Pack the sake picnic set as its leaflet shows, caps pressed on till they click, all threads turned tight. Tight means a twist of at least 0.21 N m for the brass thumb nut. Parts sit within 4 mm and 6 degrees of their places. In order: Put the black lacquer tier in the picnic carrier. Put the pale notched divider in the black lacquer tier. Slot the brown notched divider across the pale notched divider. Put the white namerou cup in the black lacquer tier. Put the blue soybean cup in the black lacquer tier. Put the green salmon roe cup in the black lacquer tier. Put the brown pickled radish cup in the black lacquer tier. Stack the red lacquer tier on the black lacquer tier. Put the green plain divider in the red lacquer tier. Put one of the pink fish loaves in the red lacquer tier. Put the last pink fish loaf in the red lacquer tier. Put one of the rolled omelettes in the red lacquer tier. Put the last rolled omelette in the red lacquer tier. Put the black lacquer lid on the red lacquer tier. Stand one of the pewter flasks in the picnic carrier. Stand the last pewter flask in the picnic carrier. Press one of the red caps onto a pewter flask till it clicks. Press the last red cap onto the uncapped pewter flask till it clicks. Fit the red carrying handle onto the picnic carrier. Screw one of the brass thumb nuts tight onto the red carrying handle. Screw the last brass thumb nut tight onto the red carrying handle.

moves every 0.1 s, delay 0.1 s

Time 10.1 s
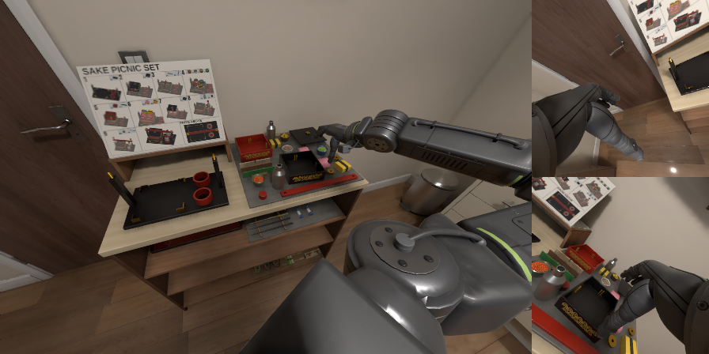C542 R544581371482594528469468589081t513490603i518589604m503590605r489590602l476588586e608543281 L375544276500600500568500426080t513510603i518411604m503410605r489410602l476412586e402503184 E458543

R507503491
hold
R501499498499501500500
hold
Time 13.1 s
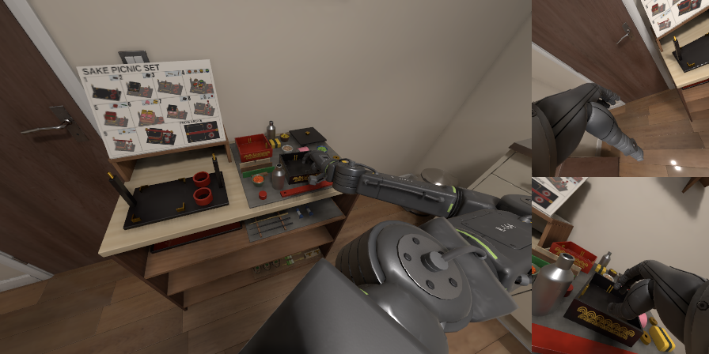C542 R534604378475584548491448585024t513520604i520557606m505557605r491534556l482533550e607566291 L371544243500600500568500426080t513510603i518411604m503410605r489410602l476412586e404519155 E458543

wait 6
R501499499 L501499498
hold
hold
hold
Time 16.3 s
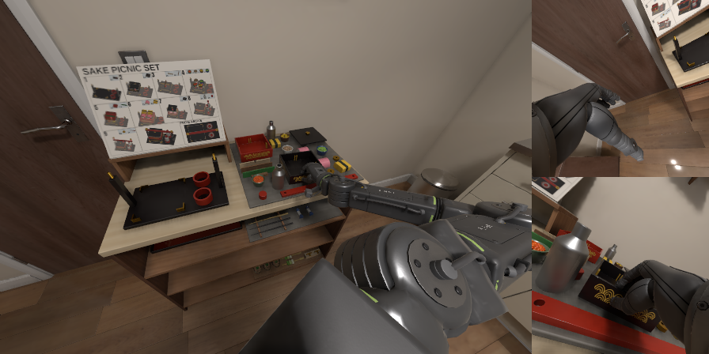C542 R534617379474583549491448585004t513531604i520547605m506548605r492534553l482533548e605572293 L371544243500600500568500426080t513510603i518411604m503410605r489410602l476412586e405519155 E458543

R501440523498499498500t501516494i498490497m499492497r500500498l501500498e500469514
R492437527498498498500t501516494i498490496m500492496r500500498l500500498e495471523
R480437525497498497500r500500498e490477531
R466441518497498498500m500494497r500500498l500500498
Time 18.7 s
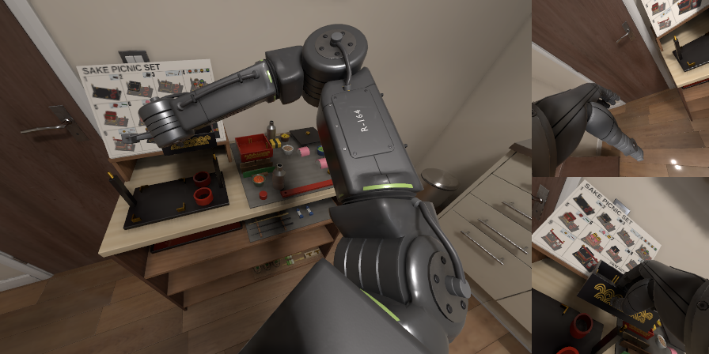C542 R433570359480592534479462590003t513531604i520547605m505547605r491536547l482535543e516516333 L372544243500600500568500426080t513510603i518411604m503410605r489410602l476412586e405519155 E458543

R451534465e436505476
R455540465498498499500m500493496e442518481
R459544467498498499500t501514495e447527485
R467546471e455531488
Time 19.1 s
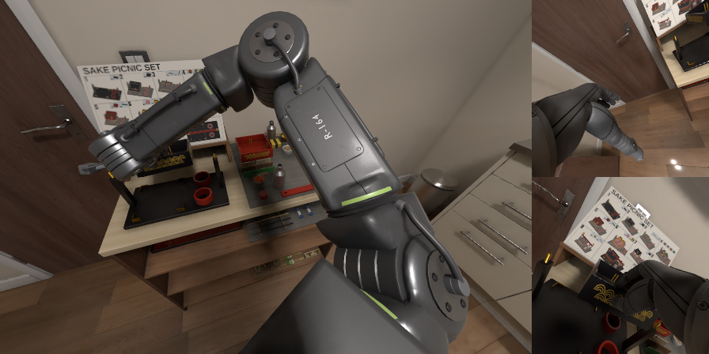C542 R418580349481593532477464590003t513531604i520546605m505547605r491536547l482535543e500517327 L372544243500600500568500426080t513510603i518411604m503410605r489410602l476412586e405519155 E458543

R475546476e463531490
R485541484i498493497e473528493
R493533491e483523497
R499520496e491514499
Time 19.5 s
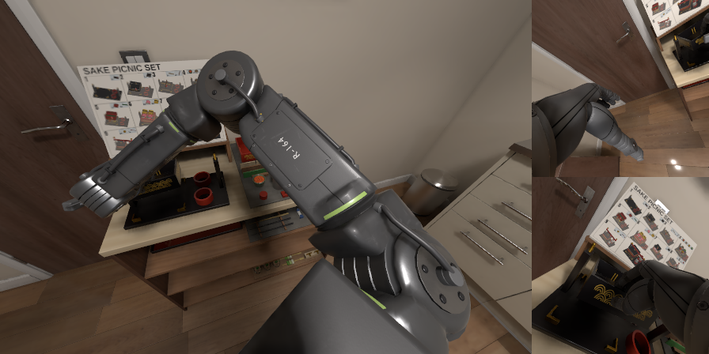C542 R408596340482593531476465591003t512531604i520546605m505547605r491536547l482535543e486527323 L372544243500600500568500426080t513510603i518411604m503410605r489410602l476412586e406519155 E458543

R501509499
hold
hold
R501499499500500500500
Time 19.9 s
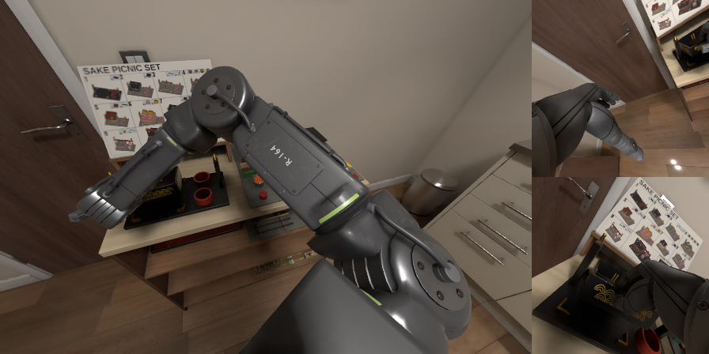C542 R407601339481593531476465591002t512531604i520546605m505547605r491536547l482535543e484530323 L372544243500600500568500426080t513510603i518411604m503410605r489410602l476412586e405519155 E458543

hold
R502499500
hold
hold
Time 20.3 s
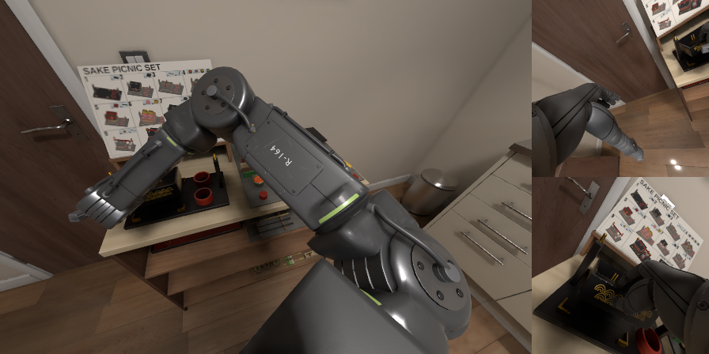C542 R407601339481593530476466591002t512531604i520546605m505547605r491536547l482535543e484530323 L372544243500600500568500426080t513510603i518411604m503410605r489410602l476412586e405519155 E458543

hold
Rt503514495
R502498500
hold
hold
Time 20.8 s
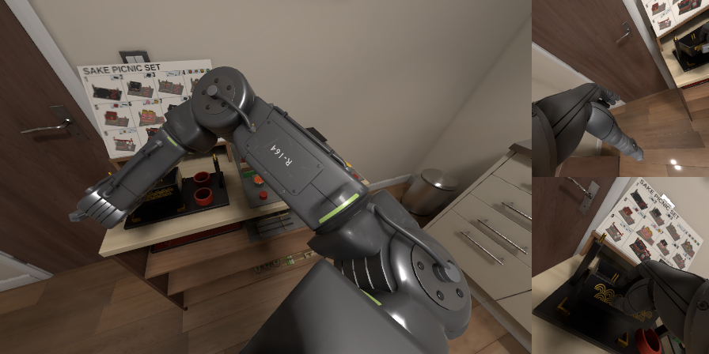C542 R407601339481593530476466591003t513532604i520546605m505547605r491536547l482535543e484530323 L372544243500600500568500426080t513510603i518411604m503410605r489410602l476412586e405519155 E458543

R500497502501505499500
R499496504501510498500
R499496503501509498500
R500497502
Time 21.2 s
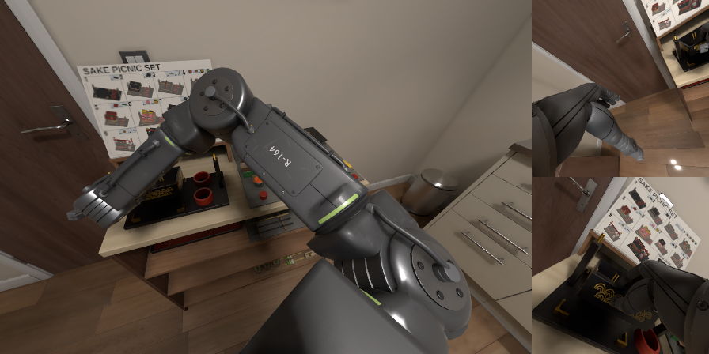C542 R407601340484593532480466592002t513532604i520546605m505547605r491536547l482535543e483531322 L372544243500600500568500426080t513510603i518411604m503410605r489410602l476412586e405519155 E458543

hold
hold
hold
hold
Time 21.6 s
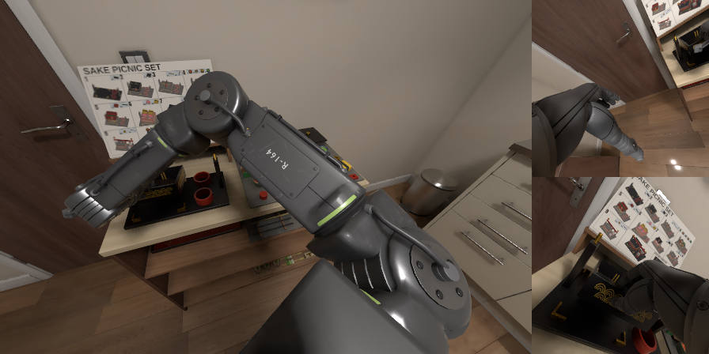C542 R406600341486594532483466592002t513532604i520546605m505547605r491536547l482535543e482531321 L372544243500600500568500426080t513510603i518411604m503410605r489410602l476412586e405519155 E458543

hold
R500500500t501512496
R499502499501500499500i498493498m499494497
R498504499501499499500
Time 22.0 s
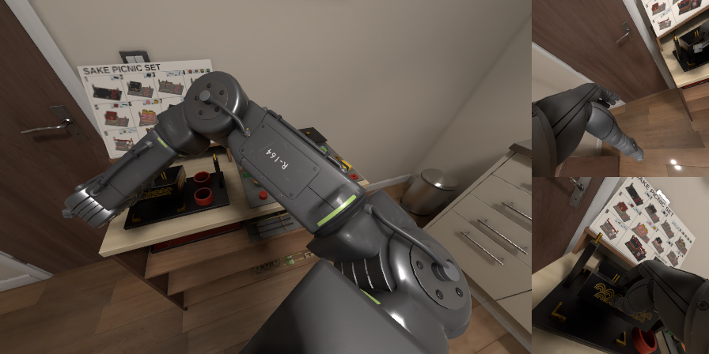C542 R406600341486594532483465592003t513531604i520546605m505547605r491536547l482535543e482531321 L372544243500600500568500426080t513510603i518411604m503410605r489410602l476412586e405519155 E458543

R498504499501498499500t501512496
R498504499
R498504499500498499500t501511496i499493497
R499505500
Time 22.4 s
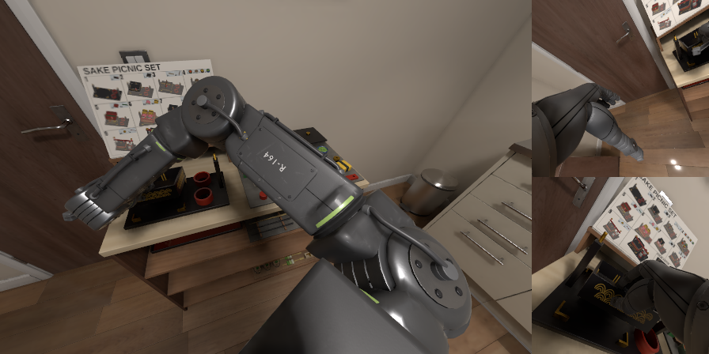C542 R405602340487594533481465592003t513531604i519547606m505547605r491536547l482535543e481533321 L372544243500600500568500426080t513510603i518411604m503410605r489410602l476412586e406519155 E458543

R500506500t501510496i499494497m500495497
R501506500t501511496i499494498
R501506500
R500504501501499500500
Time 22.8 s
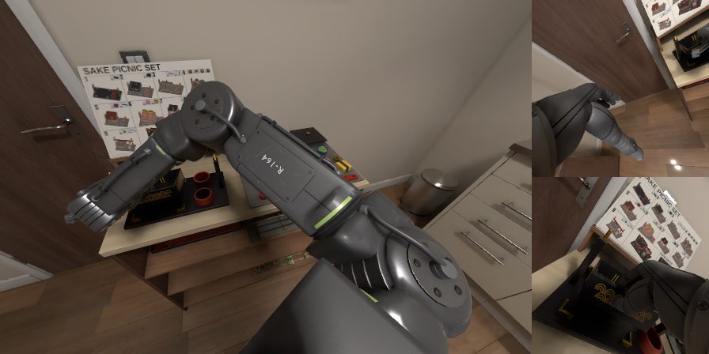C542 R405604340487594532480466592003t513531604i520547605m505547605r491536547l482535543e480534321 L372544243500600500568500426080t513510603i518411604m503410605r489410602l476412586e405519155 E458543

R498502502501498500500
R498501502501497500500
R498502501500497501500
R500504500e498502499
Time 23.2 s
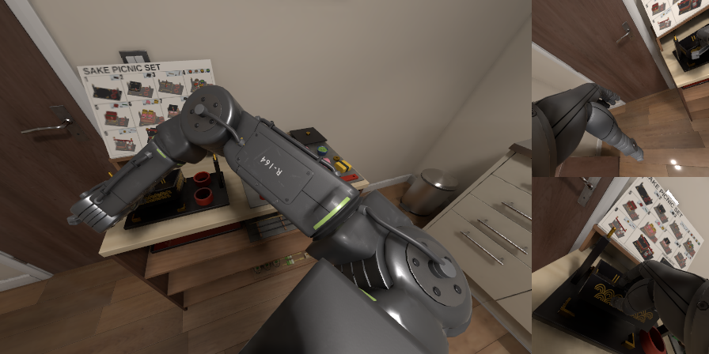C542 R404606341487594533478465591003t513531604i520547605m505547605r491536547l482535543e479536321 L372544243500600500568500426080t513510603i518411604m503410605r489410602l476412586e405519155 E458543

R501505499e498502498
R502506499500500501500e497503498
R502506499
R502507499 L501499500
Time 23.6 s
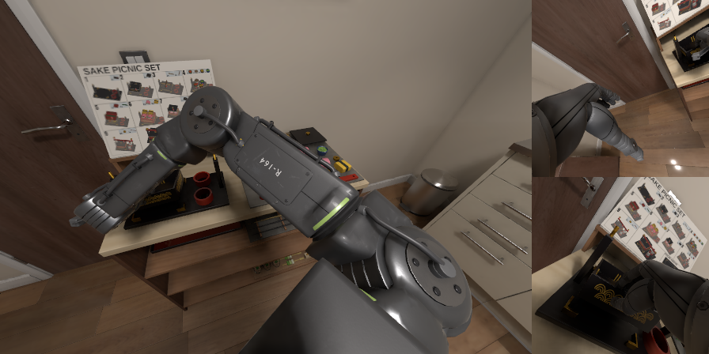C542 R403607341486594532477465591003t513531604i520546605m505547604r491536547l482535543e479536321 L372544243500600500568500426080t513510603i518411604m503410605r489410602l476412586e405519155 E458543

R502507499500500501500
R503507499
R503506499500501502500
R503506499
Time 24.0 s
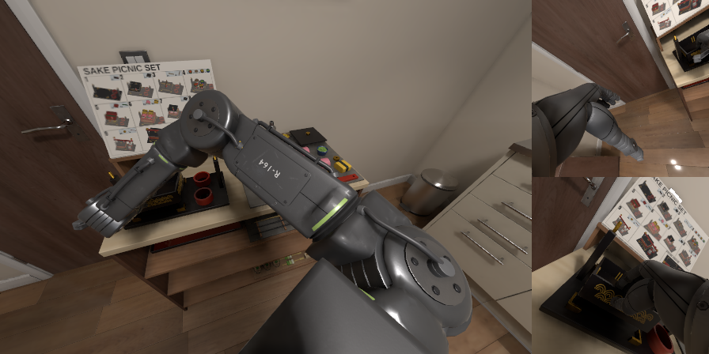C542 R404610340485594532478465591002t513531604i520545605m505546604r491536547l482535543e479537321 L372544243500600500568500426080t513510603i518411604m503410605r489410602l476412586e405519155 E458543

R503506499
R503506499
R503506499500500501500
R503506499
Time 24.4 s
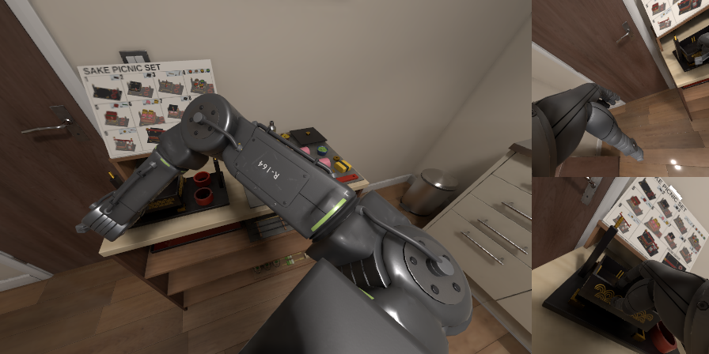C542 R404612339484593532479465591002t513531604i520545605m505546604r491536547l482535543e479539321 L372544243500600500568500426080t513510603i518411604m503410605r489410602l476412586e405519155 E458543

R503505499499500501500
R503504499499501501500
hold
R503501499500502500500
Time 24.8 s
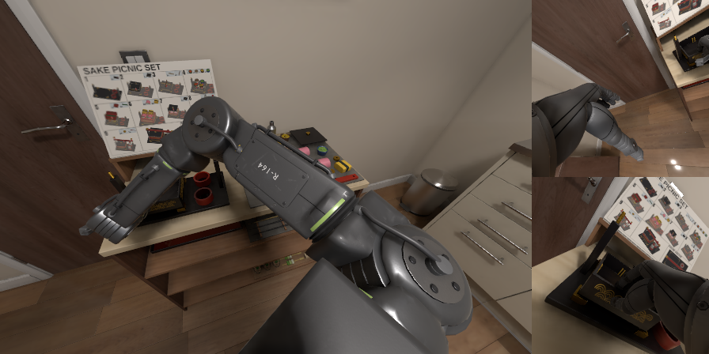C542 R405614339483594531479466592002t513531604i520545605m505546604r491536547l482535543e479540321 L372544243500600500568500426080t513510603i518411604m503410605r489410602l476412586e405519155 E458543

R503500500
R503500500501502500500
R503501499
R503502499500501500500
